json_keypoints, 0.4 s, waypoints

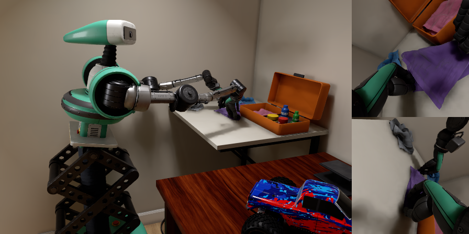R 721 11 17, 29 1 -96, 10 99 4, 27, tips 15 26 124, 21 68 125, 4 68 125, -13 69 121, -28 71 109. L 756 207 17, 3 14 -99, -100 2 -3, 0, tips 15 -42 126, 21 -58 126, 3 -54 128, -13 -47 121, -28 -49 109. Base. Camera -102 -1298 498, 33 89 -31, 94 -35 1
{"right": {"points": [686.7, 10.6, 131.7, 718.8, -12.1, 15.9, 723.4, 34.9, 17.6], "thumb": [15.1, 25.9, 124.0], "index": [21.0, 67.9, 125.4], "middle": [3.9, 68.4, 124.9], "ring": [-12.7, 69.1, 121.3], "little": [-27.7, 71.1, 109.2]}, "left": {"points": [752.7, 190.5, 135.8, 746.3, 207.1, 16.7, 766.2, 206.8, 17.2], "thumb": [15.4, -41.6, 125.8], "index": [21.2, -57.6, 126.0], "middle": [3.4, -54.1, 127.6], "ring": [-12.6, -46.6, 121.4], "little": [-27.6, -49.2, 109.4]}, "base": [0.0, 0.0, 0.000]}

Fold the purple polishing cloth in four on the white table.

{"right": {"points": [688.8, 10.5, 126.5, 720.8, -12.3, 10.6, 725.5, 34.8, 12.3], "thumb": [15.2, 25.6, 124.0], "index": [21.0, 68.1, 125.4], "middle": [3.8, 68.4, 124.8], "little": [-27.6, 71.0, 109.2]}, "left": {"points": [752.3, 190.7, 130.2, 745.6, 207.6, 11.2, 765.5, 207.1, 11.7], "thumb": [15.6, -55.6, 121.1], "index": [20.8, -49.9, 123.4], "middle": [4.4, -46.1, 123.7], "ring": [-12.6, -47.0, 121.2], "little": [-28.0, -49.6, 109.3]}, "base": [-0.1, 0.0, 0.000]}
